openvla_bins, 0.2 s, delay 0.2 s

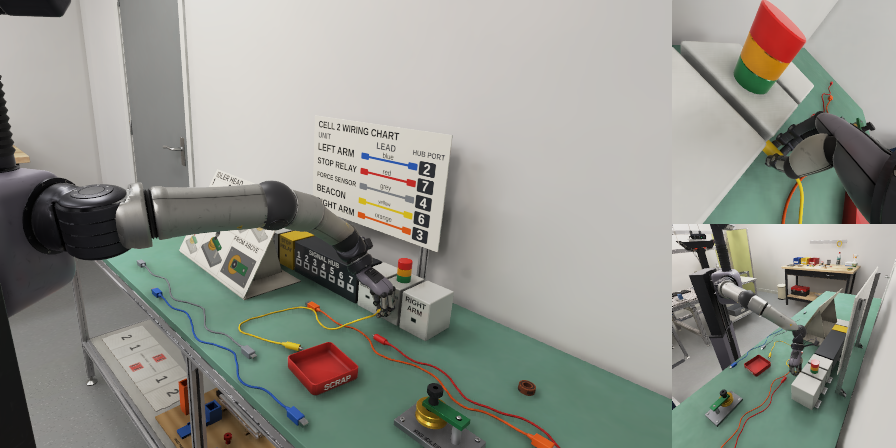R 115 209 1089, 8 90 43, 75 23 -62, 9, tips 13 26 105, 19 48 107, 3 47 105, -11 42 102. Base. Camera 585, 4 -95 -32

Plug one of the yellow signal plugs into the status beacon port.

130 128 130 128 128 128 0 128 128 128 128 128 128 128 128 128 128 128 128 128 128 128
